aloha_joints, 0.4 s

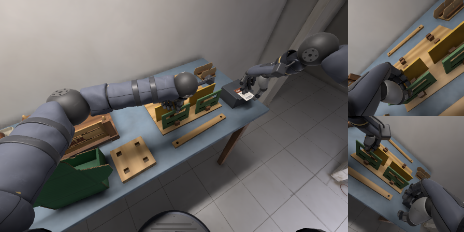R joints 81 65 -76 105 85 -65 6, 541 -279 215, -7 -5 -100, 83 55 -9, 28, tips 15 25 125, 21 68 125, 4 68 125, -12 69 122, -27 71 110. L joints 74 11 -85 89 43 -98 101, 556 -10 112, -8 -4 -100, -90 -43 9, 3, tips 16 -37 125, 21 -56 124, 4 -54 122, -12 -65 122, -28 -67 109. Torso joints 683. Base. Head 0 52. Camera 126 0 608, 62 0 -78, 0 -100 0
[1.291, 0.184, -1.490, 1.556, 0.746, -1.713, 1.762, 0.03, 0.016, -0.037, 0.125, 0.021, -0.056, 0.124, 0.004, -0.054, 0.122, -0.012, -0.065, 0.122, -0.028, -0.067, 0.109, 1.410, 1.143, -1.321, 1.830, 1.482, -1.130, 0.097, 0.29, 0.015, 0.025, 0.125, 0.021, 0.068, 0.125, 0.004, 0.068, 0.125, -0.012, 0.069, 0.122, -0.027, 0.071, 0.110, 0.683, 0.000, 0.000, 0.000, -0.001, 0.901]

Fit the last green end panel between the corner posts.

[1.418, 0.201, -1.435, 1.602, 0.865, -1.782, 1.712, 0.00, 0.014, -0.047, 0.122, 0.021, -0.053, 0.124, 0.004, -0.050, 0.119, -0.012, -0.066, 0.122, -0.028, -0.067, 0.109, 1.411, 1.126, -1.324, 1.819, 1.475, -1.130, 0.104, 0.29, 0.015, 0.025, 0.125, 0.021, 0.068, 0.125, 0.005, 0.068, 0.125, -0.012, 0.070, 0.122, -0.027, 0.071, 0.110, 0.684, 0.000, 0.000, 0.000, 0.001, 0.901]
